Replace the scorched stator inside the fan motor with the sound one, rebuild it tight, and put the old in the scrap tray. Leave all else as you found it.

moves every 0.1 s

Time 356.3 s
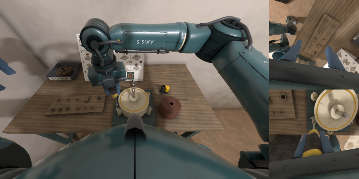C550 R478577310503600503596497528029e553527314 L402551302500600501467499594062e366530246 E500550

R501502500500464500500
R500504501500486500500
R500504500
R500504500500504500500
R500503499500524500500
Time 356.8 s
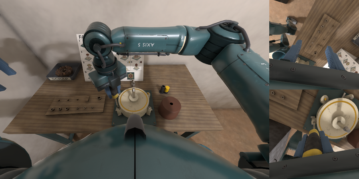C550 R478579310502600503577497564029e554529314 L402552302500600501467499594062e366530245 E500550

R499502500500546500500
R499503500500558500500
R499503500500560500500
R499503500501561500500
R499503500501561499500
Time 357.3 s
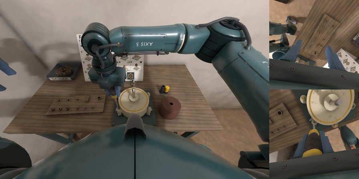C550 R478579310504600503597497475029e552527314 L402552302500600501467499594062e365530246 E500550

R499503501500561499500
R500503501500561500500
R500503501501561500500e499491498
R500503501501561499500
R500503501501561499500
